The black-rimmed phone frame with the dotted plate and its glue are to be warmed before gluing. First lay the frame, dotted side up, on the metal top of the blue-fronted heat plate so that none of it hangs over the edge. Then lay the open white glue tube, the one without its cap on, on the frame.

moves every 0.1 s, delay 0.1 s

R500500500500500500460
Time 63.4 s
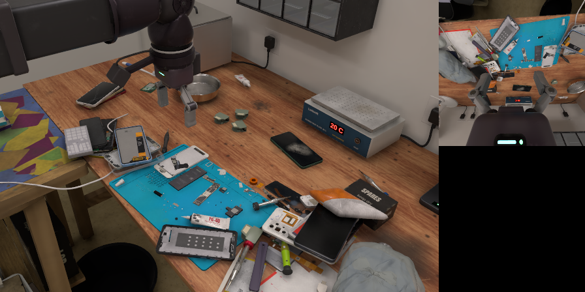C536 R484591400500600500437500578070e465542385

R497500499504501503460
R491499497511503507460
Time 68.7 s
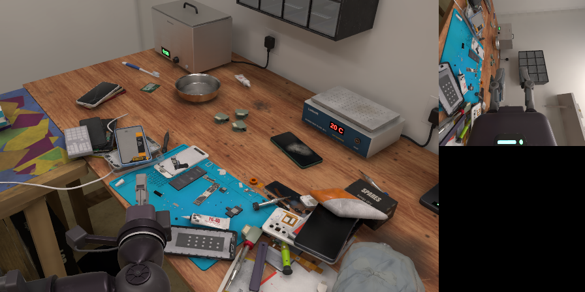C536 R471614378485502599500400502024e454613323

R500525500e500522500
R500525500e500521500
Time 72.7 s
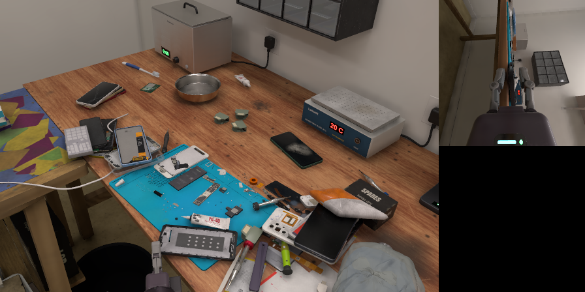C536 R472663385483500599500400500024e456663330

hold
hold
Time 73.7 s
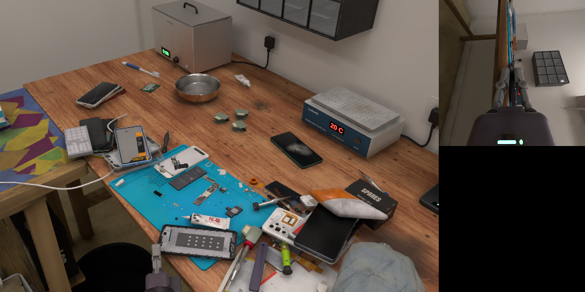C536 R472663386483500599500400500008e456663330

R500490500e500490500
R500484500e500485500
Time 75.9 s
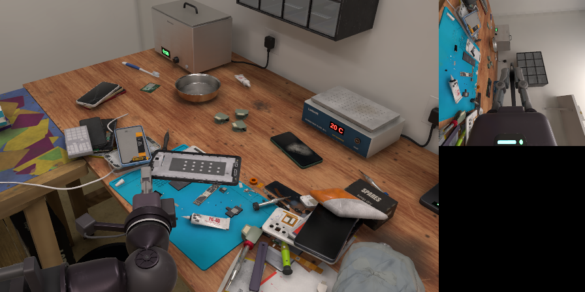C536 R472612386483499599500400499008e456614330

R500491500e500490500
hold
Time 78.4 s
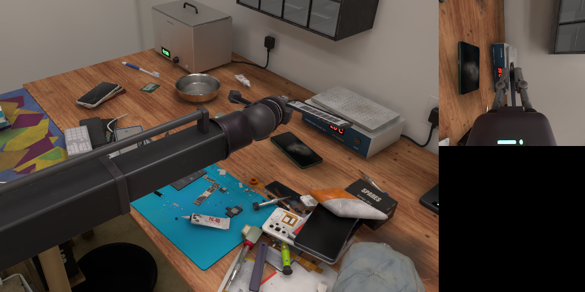C536 R542624469542530586522405522008e501609409

R539503545499510501500
R539505545498510502500
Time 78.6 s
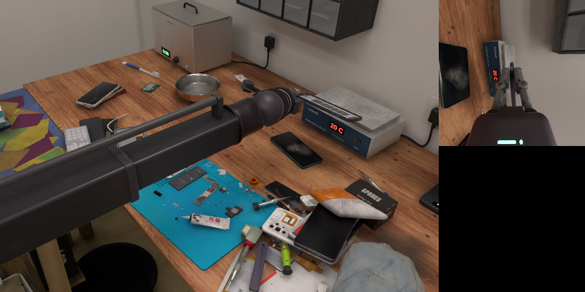C536 R551624479547531582525406522008e507609421

R539506545497507503500
R538507545497504504500
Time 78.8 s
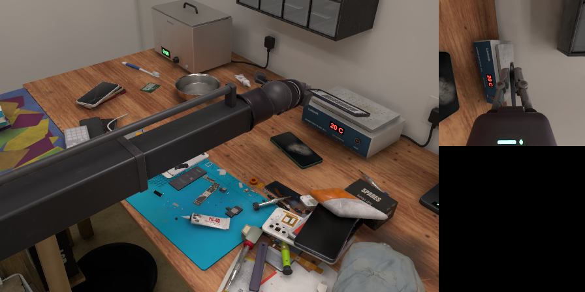C536 R560626489552534578528406521008e513609432

R534508540497502504500
R529507534497501503500
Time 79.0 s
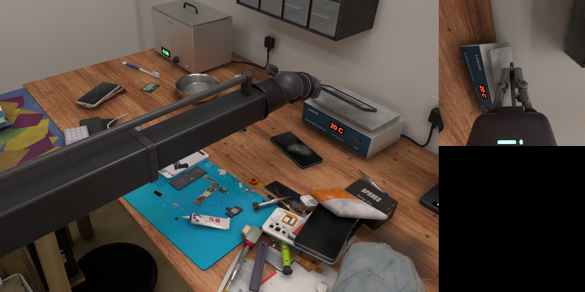C536 R568627499553537576532408523008e521609444

R522505526497500502500
R516503519498500501500
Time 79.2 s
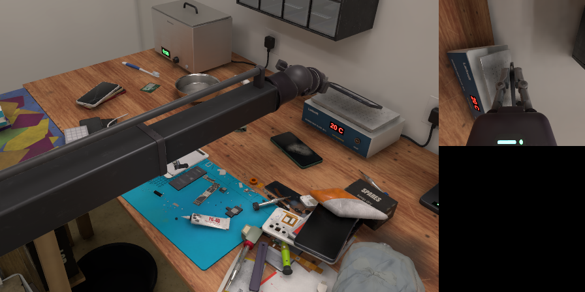C536 R574629506552540575534409525008e528609452

R508501510
hold
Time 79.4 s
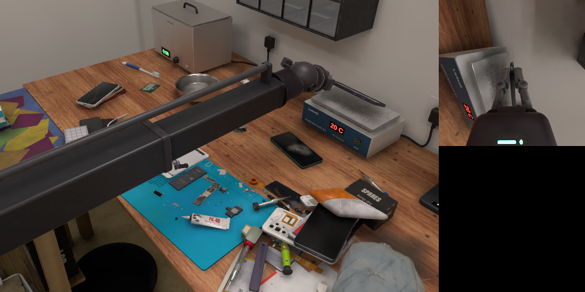C536 R577630510552542575535410526008e532609457

hold
R500499500500500500500
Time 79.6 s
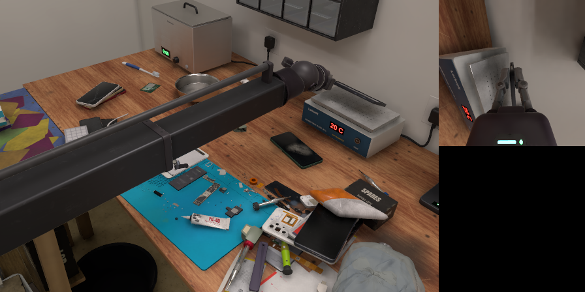C536 R577630510552542575535410526008e533609458

R500501500
R501505499498500503500
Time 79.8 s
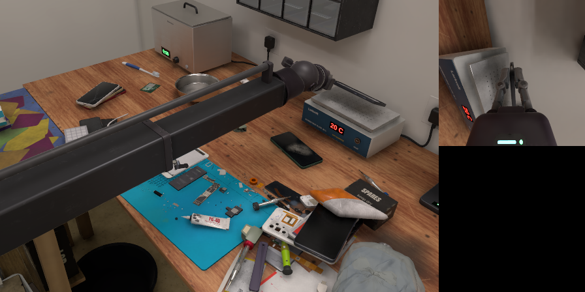C536 R577630510552542575535410526008e533609458

R502509498495500505500
R502509498495500505500
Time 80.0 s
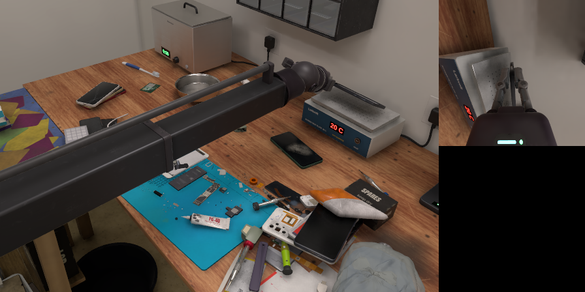C536 R577631510550545574538412527008e533609458

R501507499497500504520
hold
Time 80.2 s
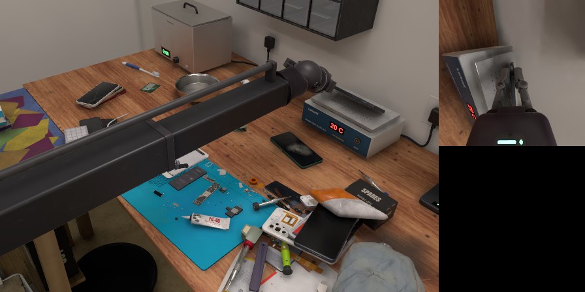C536 R578633510549549572541414530008e535609458

hold
hold
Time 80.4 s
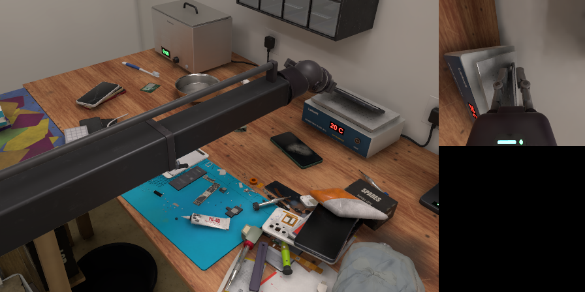C536 R578634510548550572542415531020e535609459

hold
hold
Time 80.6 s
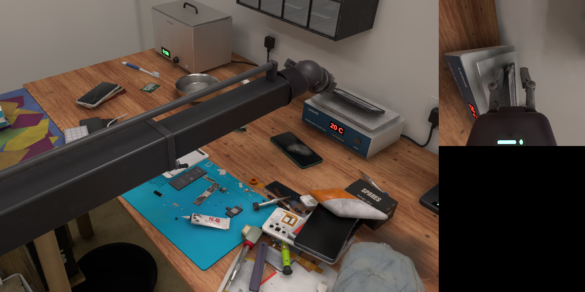C536 R578634510548550572542415531028e535609458

R500501500500500500500
R500503500499500502500
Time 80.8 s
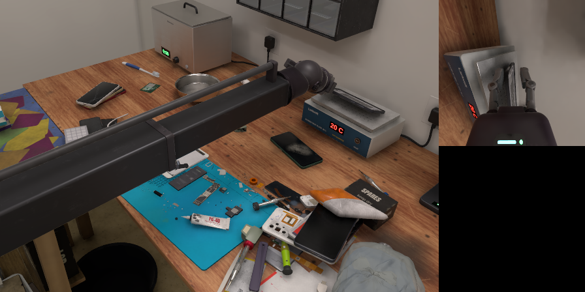C536 R578634510548550572542415531028e535609458

R500505499498500503500
R500506499497500504500
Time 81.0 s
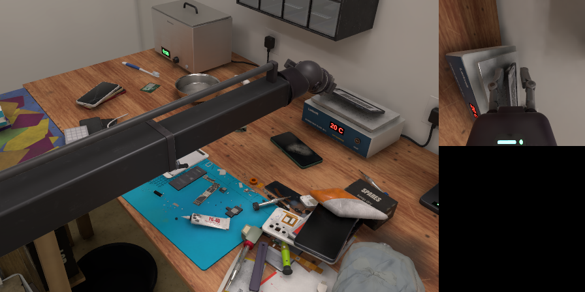C536 R578635510547552571544416532028e536609459

R499506499497500504500
R498503499
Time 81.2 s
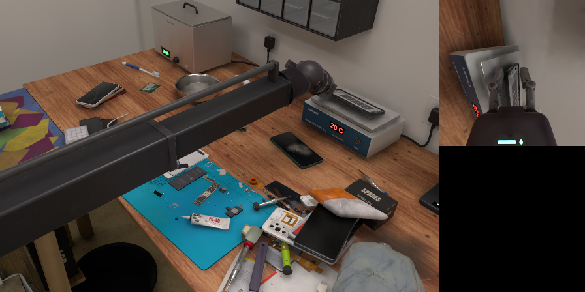C536 R578636509546555570546418534028e536609459

R496500497
R493500495499500500500
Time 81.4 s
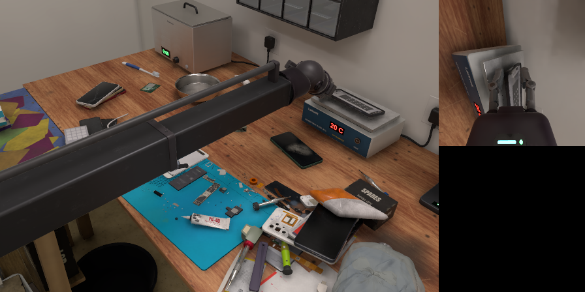C536 R577637509545556570547419534028e537609459

R491500494
R494499496
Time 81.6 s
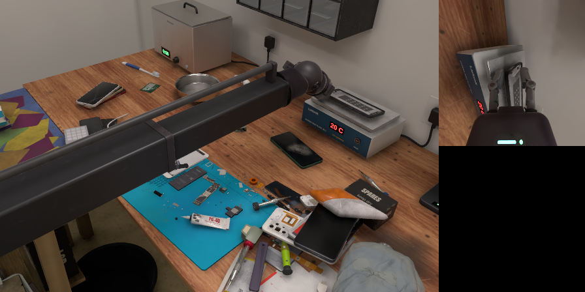C536 R576637508545556569547419535028e535609458

R498499498
hold
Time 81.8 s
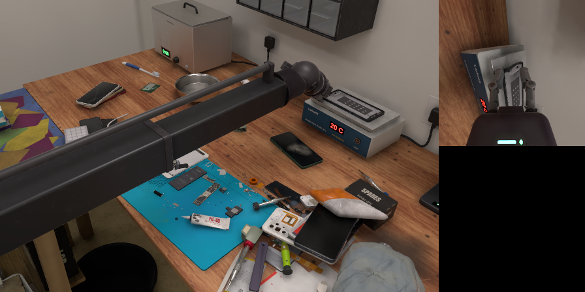C536 R574636507545556569547419535028e534609457

hold
R488498490496498492500
R476497479491495482500
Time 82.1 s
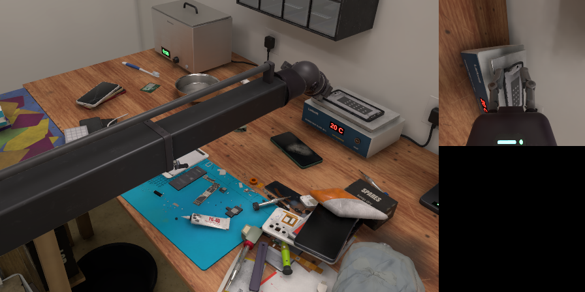C536 R575637507545556569547419535028e534609457

R467495471484491474500
R465495469479487469500
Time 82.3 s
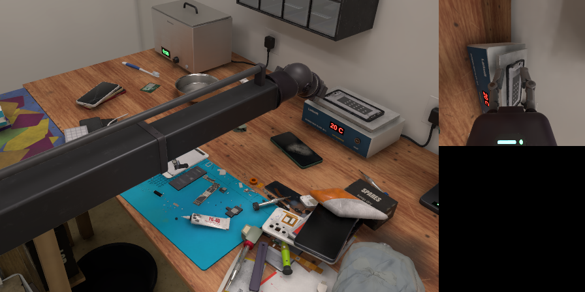C536 R569636503550555567535416542028e526609453

R466496471476484468500
R469497474474482470500
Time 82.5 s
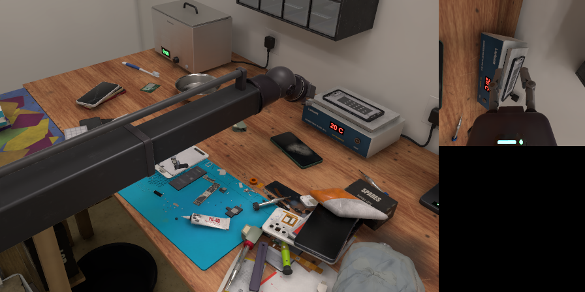C536 R562635496556553564510419558028e516609448

R472499476472482471500
R473500477471482472516
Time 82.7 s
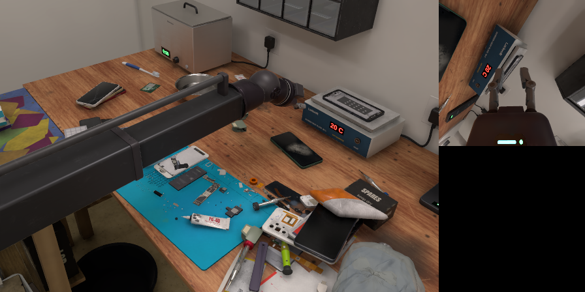C536 R555634490560551562484432572028e507609443

R473502477470481473500
R475503477470481475500
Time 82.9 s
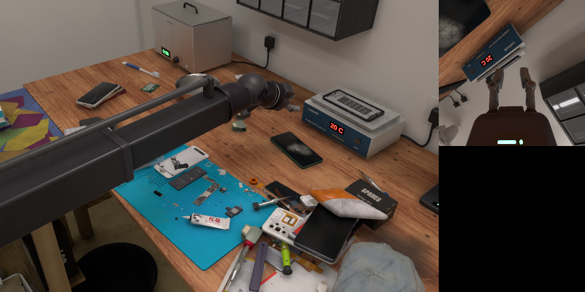C536 R549634485562551559461455581028e500609439

R476503476469481476500
R477504476468481477500
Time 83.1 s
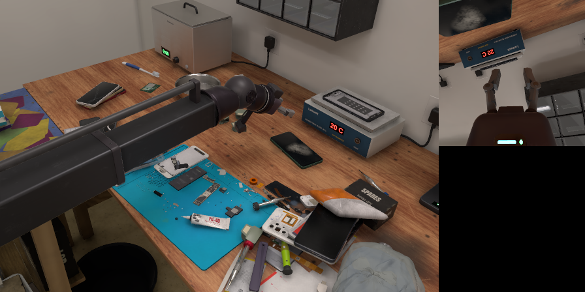C536 R543635479564552556443484581043e494609435

R476505476467480477500
R477505476467481479500
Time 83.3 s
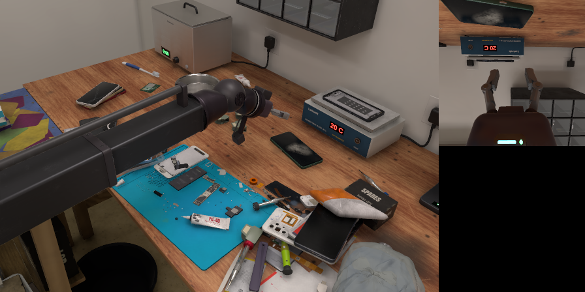C536 R538635474566554552432514572044e488609431

R477505474466481480500
R477504473465480481500
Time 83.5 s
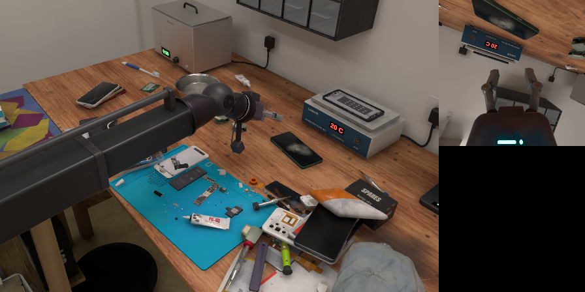C536 R533637469567556549427541554044e482609427

R477505472465480483500
R477505470464481484500
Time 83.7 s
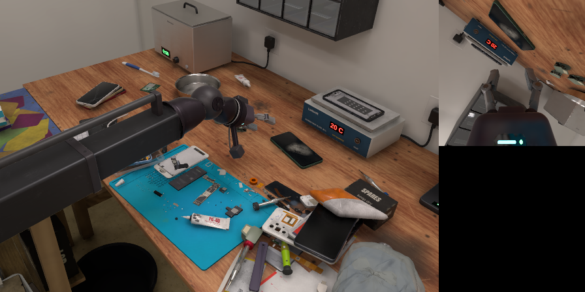C536 R528637463569558544428563529044e477609424

R477505468463481485500
R477504467463481487500
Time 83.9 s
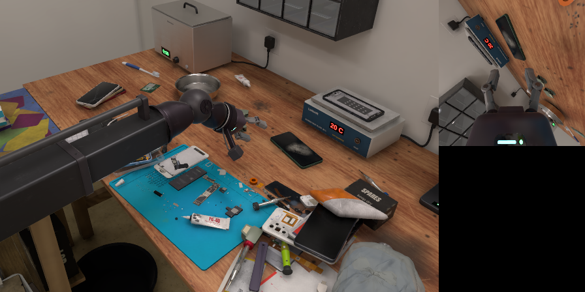C536 R522639456570560538435576500044e471609420

R477504465462482488500
R475504462461482489500
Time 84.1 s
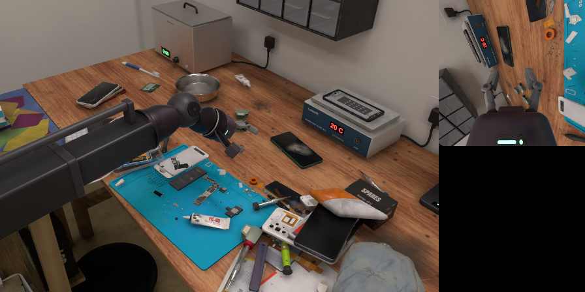C536 R517640449572562531445578469044e465609416

R474503459461482491500
R473501455460483492500
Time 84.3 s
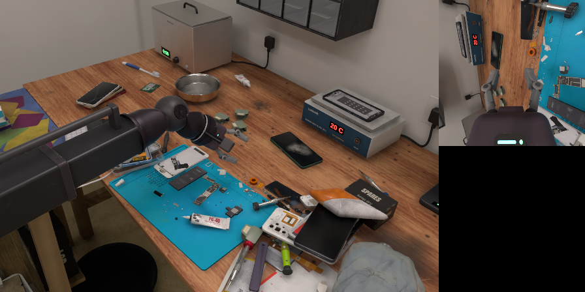C536 R512640440574564522458569440044e459609411

R471499450460485493500
R470497450462488495500
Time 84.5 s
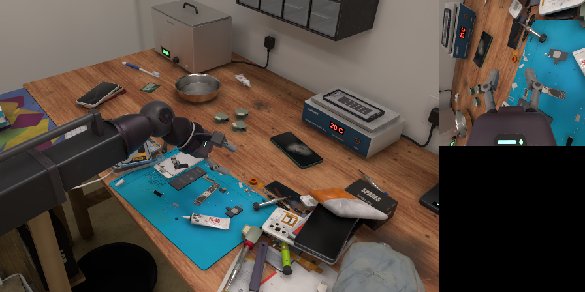C536 R506641430575565513472549418044e452609406

R474494457469491495500
R479492466478493495500
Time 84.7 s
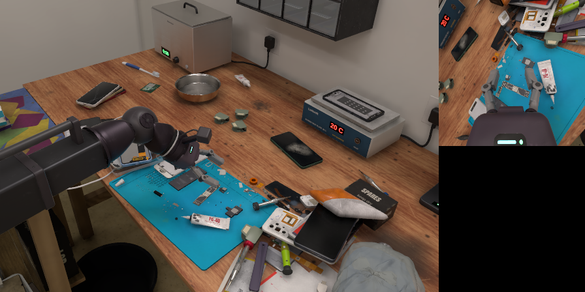C536 R499640419577563502482524405044e445609400

R485493477486496496500
R491495486492498498500
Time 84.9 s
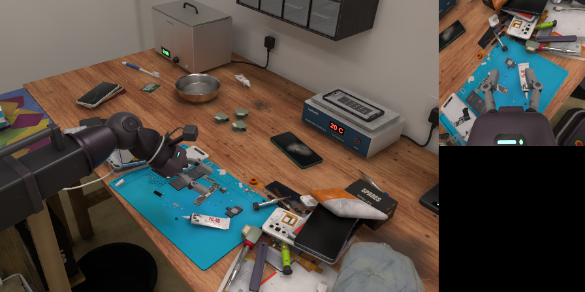C536 R495638411580560495489508401044e439609395

R496498493496499499500
hold
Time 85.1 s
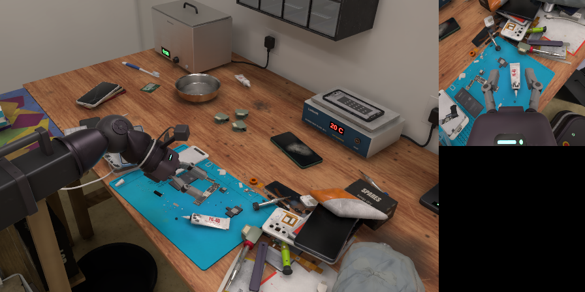C536 R492637408581558493490501400044e436609393

hold
hold
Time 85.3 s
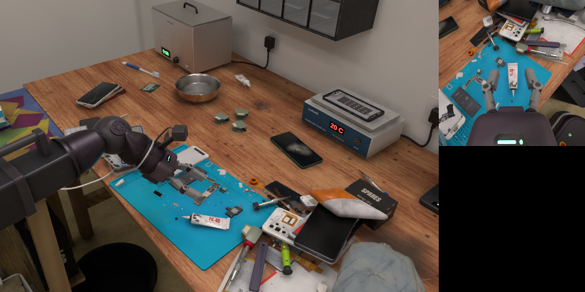C536 R492637407581557492491500400044e436609392

R500502500
R500507500e500508501
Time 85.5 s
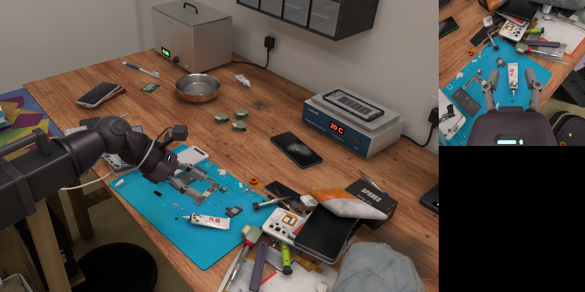C536 R492637407581557492491500400044e436609392

R500515500e500515501
R500522500e501520501
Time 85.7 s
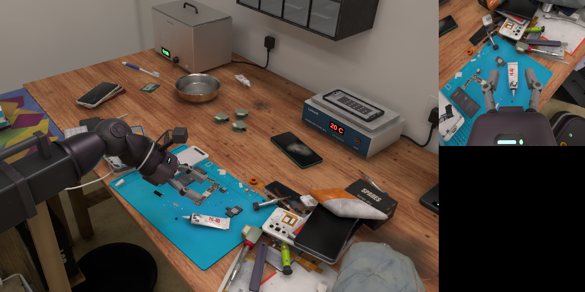C536 R492639407581557492491500400044e436610392

R500528500e502522501
R500528500e502522501
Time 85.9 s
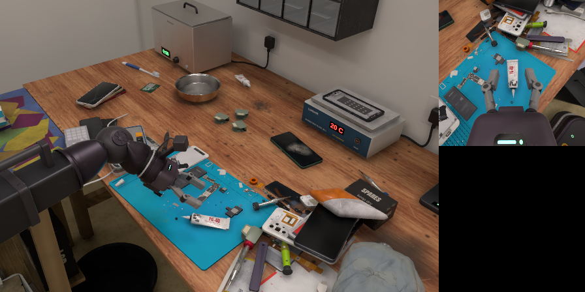C536 R492644407581558492491500400044e436615392

R500527501e501522501
R500525500e500522501
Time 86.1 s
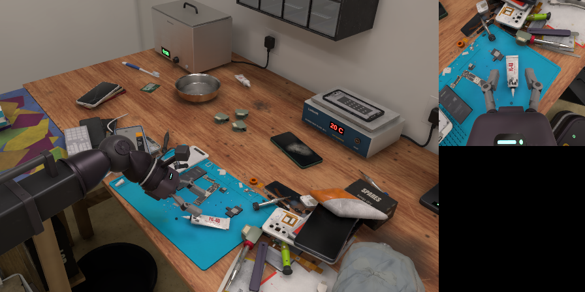C536 R492650407580559492491500400044e436620392

R500524500e500522500
R500522500e499521500
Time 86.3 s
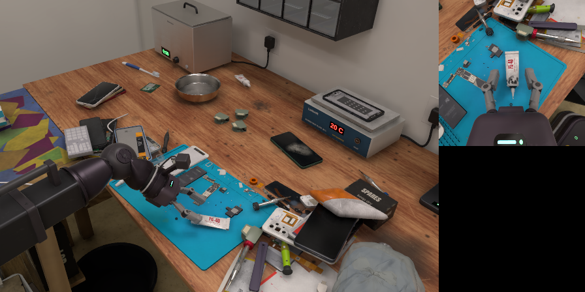C536 R492655407580559492491500400044e436625392

R500516500e498519500
R500507500e499509500
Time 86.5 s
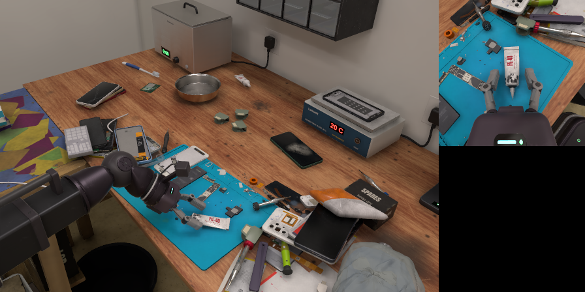C536 R492660407581558492491500400044e436630392

hold
hold
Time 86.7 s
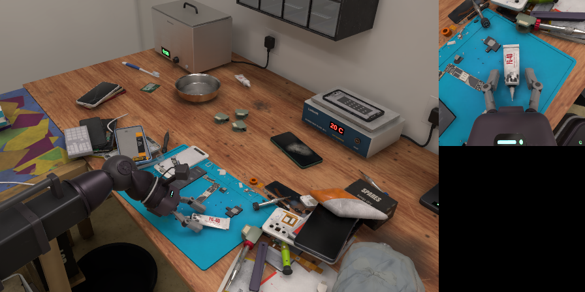C536 R492661407582557492491500400044e436633392

R500500500500500500478
hold
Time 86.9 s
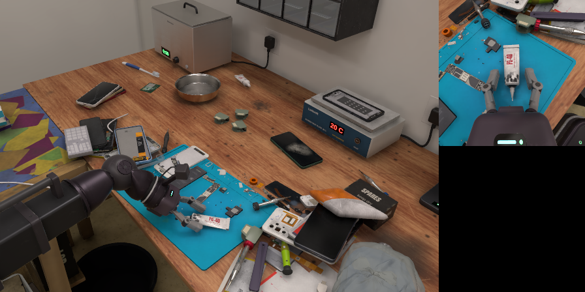C536 R492660407581557492491500400044e436632392

hold
hold
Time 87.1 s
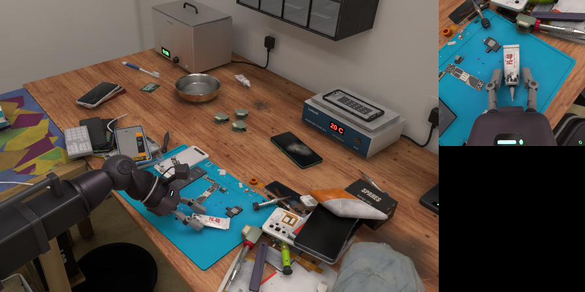C536 R492660407581557492491500400028e436632392

hold
hold
R500500500500500500494
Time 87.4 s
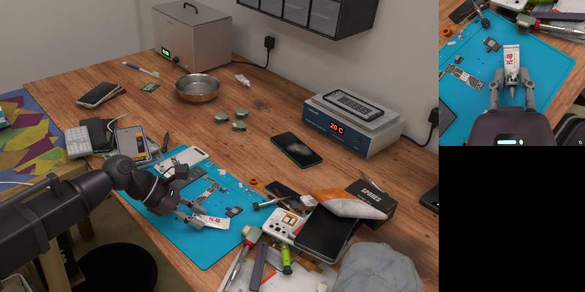C536 R492660407581557492491500400026e436632392

hold
hold
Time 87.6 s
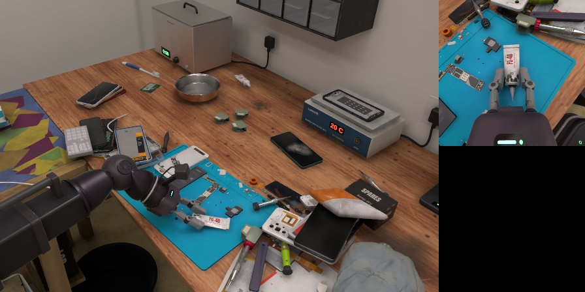C536 R492660407581557492491500400026e436632392

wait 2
R500498500
R500492500e500492500
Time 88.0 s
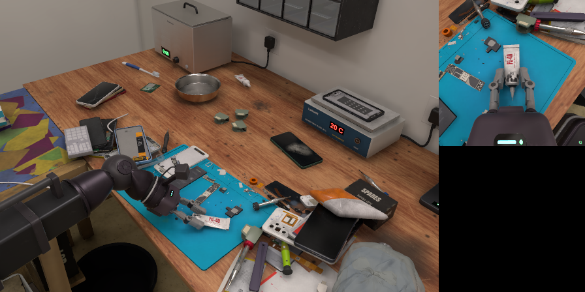C536 R492660407581557492491500400025e436632392

R500483500e500484500
R500476500e499479500
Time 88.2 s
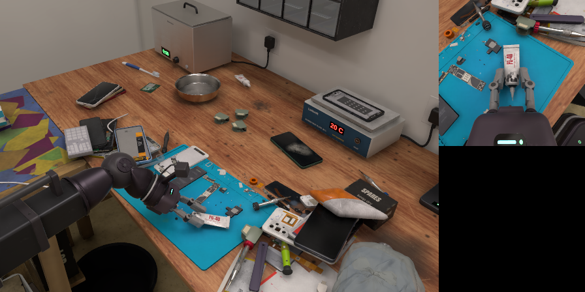C536 R492658407581557492491500400025e436631392

R500472500e498478500
R500471500e498478500
